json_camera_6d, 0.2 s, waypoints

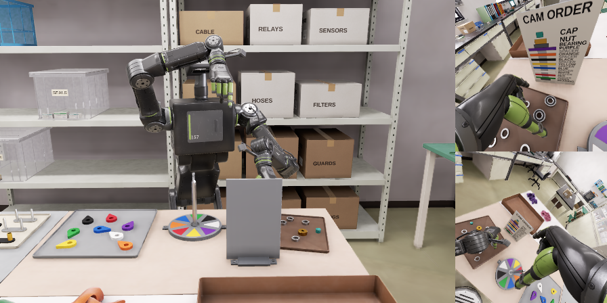R -7 -175 1315, 0 96 27, 25 26 -93, 72, tips 15 -12 123, 16 105 124, 6 43 75, -10 40 66, -21 39 60. L 113 184 1295, -31 95 3, -57 -21 80, 72, tips 15 12 123, 15 -105 124, 6 -43 74, -10 -40 66, -21 -39 60. Base. Camera 642, 0 -96 -26
{"right": {"position": [-0.007, -0.175, 1.315], "rotation": [0.967, -0.069, 0.243, 0.253, 0.256, -0.933], "gripper": 0.072, "thumb": [0.015, -0.012, 0.123], "index": [0.016, 0.105, 0.124], "middle": [0.006, 0.043, 0.075], "ring": [-0.010, 0.040, 0.066], "little": [-0.021, 0.039, 0.060]}, "left": {"position": [0.113, 0.184, 1.295], "rotation": [-0.766, -0.228, -0.601, -0.565, -0.206, 0.799], "gripper": 0.072, "thumb": [0.015, 0.012, 0.123], "index": [0.015, -0.105, 0.124], "middle": [0.006, -0.043, 0.074], "ring": [-0.010, -0.040, 0.066], "little": [-0.021, -0.039, 0.060]}, "base": [0.000, 0.000, 0.000]}

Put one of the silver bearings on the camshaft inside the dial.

{"right": {"position": [-0.007, -0.175, 1.315], "rotation": [0.967, -0.068, 0.244, 0.253, 0.256, -0.933], "gripper": 0.072, "thumb": [0.015, -0.012, 0.123], "index": [0.016, 0.106, 0.124], "middle": [0.006, 0.043, 0.075], "ring": [-0.010, 0.041, 0.066], "little": [-0.021, 0.039, 0.060]}, "left": {"position": [0.104, 0.183, 1.292], "rotation": [-0.769, -0.239, -0.593, -0.558, -0.201, 0.805], "gripper": 0.072, "thumb": [0.015, 0.012, 0.123], "index": [0.015, -0.106, 0.124], "middle": [0.006, -0.044, 0.074], "ring": [-0.010, -0.040, 0.066], "little": [-0.021, -0.039, 0.060]}, "base": [0.000, 0.000, 0.000]}
